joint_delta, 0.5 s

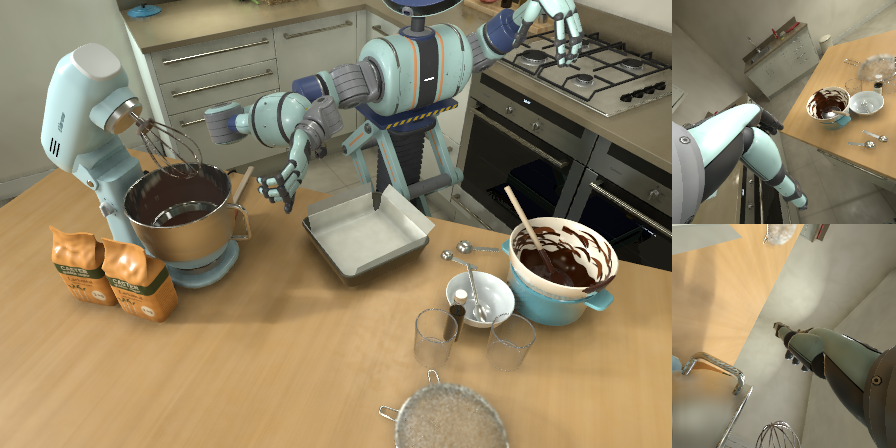R joints 135 95 -114 130 17 -99 -9, 399 -618 240, -12 -97 -20, 99 -13 0, 0, tips 64 95 80, 23 80 105, 4 84 111, -14 79 106. L joints 139 13 -86 80 99 -102 72, 470 -5 395, 0 0 -100, -100 -9 0, 96, tips 15 12 123, 21 -106 124, 4 -106 125, -13 -107 122. Torso joints 325. Camera 1122 -806 780, -67 33 -66, 47 88 -3

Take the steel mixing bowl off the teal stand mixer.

R420552453492319583504501i500500500m500500500r500500500
